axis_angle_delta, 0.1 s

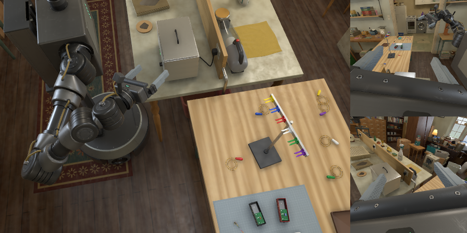R 333 -417 509, 75 65 -15, 65 -65 39, 110. L 451 121 541, 3 -99 -11, -96 0 -28, 110. Base. Camera 291 -953 1263, 9 42 -90, 97 -25 -2

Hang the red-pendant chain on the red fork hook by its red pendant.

right position: 0.2 0.1 0.0; rotation: -0.21 0.96 0.17 0.2
left position: 0.3 0.1 -0.1; rotation: -0.25 0.97 0.04 0.2
base: 0.0 0.0 0.0
